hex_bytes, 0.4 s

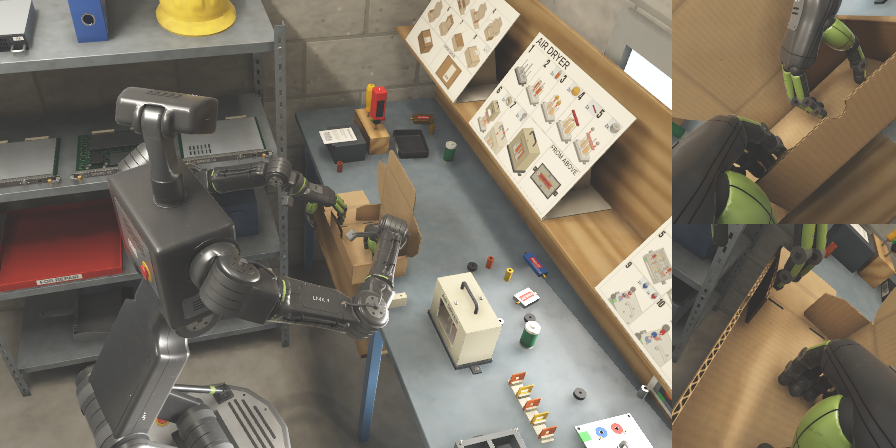R 155 1254 1260, 1 100 1, -18 -1 98, 55, tips 16 13 124, 21 86 125, 4 82 125, -12 85 122, -28 87 109. L 25 1213 1349, 18 98 1, -98 18 -7, 61, tips 15 -9 124, 21 -86 125, 4 -84 125, -13 -85 122, -27 -87 109. Base. Camera 2121, 3 67 74, 100 -4 0

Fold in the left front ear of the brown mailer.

80080080080080080065C80080080080080080080080D7FF80080080080080080079D77B5D092E8037FC5F6800800800800800800800800800800800800800800800800800800
